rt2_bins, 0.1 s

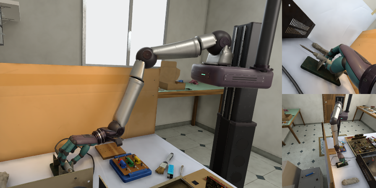R 709 204 54, 55 33 -76, 67 37 64, 14, tips 15 33 124, 24 62 126, 7 61 125, -9 40 60, -21 39 54. Base. Camera 552 877 465, -15 -97 -20, -99 14 7

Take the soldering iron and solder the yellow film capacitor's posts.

0 128 128 128 128 128 128 255 128 128 128 128 128 128 128 128 128 128 128 127 128 128 128 128 128 128
